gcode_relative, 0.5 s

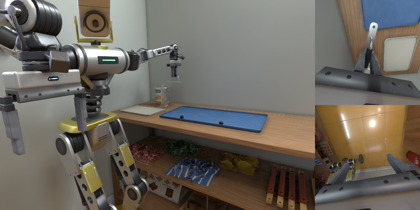R 376 -413 212, 0 0 -100, 0 -100 0, 110. L 55 744 257, 1 0 -100, -40 -92 -1, 15. Base. Camera 723 -593 332, -52 83 -20, 85 52 -4

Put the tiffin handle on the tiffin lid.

T2 G91 G1 X-104.2 Y24.0 Z1.5 A0.4 B0.1 C-4.5 S0.0
